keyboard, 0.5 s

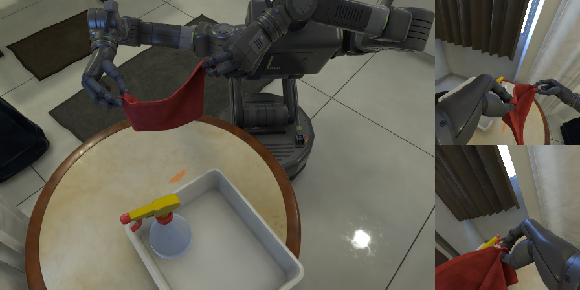R -225 560 510, 61 46 -65, -67 -14 -73, 6, tips 12 28 124, 22 47 123, 6 50 122, -10 43 56, -22 42 51. L -18 495 556, -76 64 12, 22 9 97, 0, tips 14 -37 126, 23 -48 125, 7 -50 126, -10 -43 56, -22 -42 51. Camera 1581, 0 82 57, 100 0 0

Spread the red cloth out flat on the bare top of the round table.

R> x1
